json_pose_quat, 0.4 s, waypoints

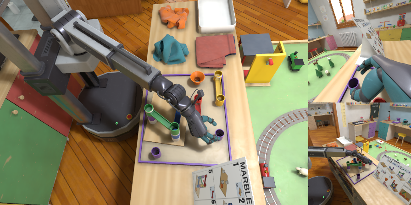R 739 -531 852, 73 0 -68, -1 -100 -1, 50, tips 15 15 122, 24 80 123, 6 80 123, -9 31 78, -18 33 70. Base. Camera 607 -832 1662, -13 48 -87, 99 3 -14
{"arm": {"position": [0.739, -0.531, 0.852], "rotation": [0.001, -0.917, 0.004, -0.398], "gripper": 0.050, "thumb": [0.015, 0.015, 0.122], "index": [0.024, 0.080, 0.123], "middle": [0.006, 0.080, 0.123], "ring": [-0.009, 0.031, 0.078], "little": [-0.018, 0.033, 0.070]}, "base": [0.000, 0.000, 0.000]}

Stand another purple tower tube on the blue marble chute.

{"arm": {"position": [0.757, -0.530, 0.826], "rotation": [0.000, -0.917, 0.004, -0.398], "index": [0.024, 0.081, 0.123], "middle": [0.007, 0.079, 0.123]}, "base": [0.000, 0.001, 0.000]}
